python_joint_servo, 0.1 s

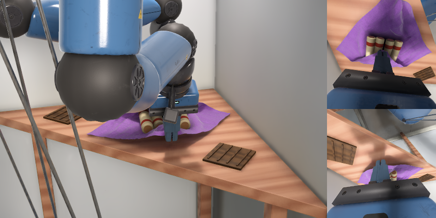R joints -17 -22 111 9 -71 -26, 343 -100 810, 26 23 -94, -66 75 0, 2. L joints -33 13 80 -3 -93 74, 454 -15 827, 3 3 -100, -66 75 0, 2. Torso joints 750. Base. Camera -399 -599 1243, 76 53 -39, 56 -83 -3
right.servo_j([-0.304, -0.381, 1.931, 0.149, -1.233, -0.447])
right.gripper.move(0.002)
left.servo_j([-0.576, 0.226, 1.401, -0.044, -1.616, 1.297])
left.gripper.move(0.002)
torso.move(0.750)
base.move(0.000, 0.000, 0.000)

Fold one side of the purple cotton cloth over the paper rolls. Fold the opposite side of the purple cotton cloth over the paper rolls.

right.servo_j([-0.305, -0.381, 1.932, 0.149, -1.234, -0.446])
right.gripper.move(0.000)
left.servo_j([-0.575, 0.234, 1.341, -0.011, -1.572, 1.298])
left.gripper.move(0.020)
